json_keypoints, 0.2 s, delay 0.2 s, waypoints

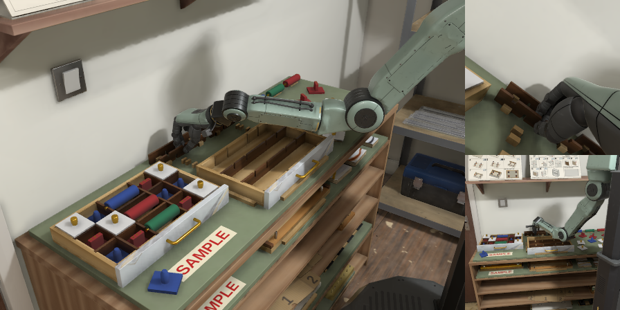R 832 17 49, 28 -12 -95, 88 -37 31, 2, tips 19 45 149, 30 66 150, 8 65 151, -13 49 77. Base. Camera 392 1222 777, 20 -84 -51, -97 -23 -1
{"arm": {"points": [798.6, 31.6, 163.3, 822.8, 21.1, 45.7, 841.9, 12.9, 52.5], "thumb": [19.4, 44.6, 148.6], "index": [30.5, 65.8, 150.0], "middle": [8.2, 65.4, 150.6], "ring": [-13.4, 48.9, 77.2]}, "base": [0.0, 0.0, 0.000]}

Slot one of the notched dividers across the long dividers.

{"arm": {"points": [797.5, 31.7, 189.6, 822.4, 20.9, 72.3, 839.9, 13.5, 78.4], "thumb": [21.5, 66.4, 140.7], "index": [28.5, 55.2, 146.1], "middle": [7.5, 53.6, 144.5], "ring": [-13.4, 48.9, 73.8]}, "base": [0.1, 0.0, 0.001]}
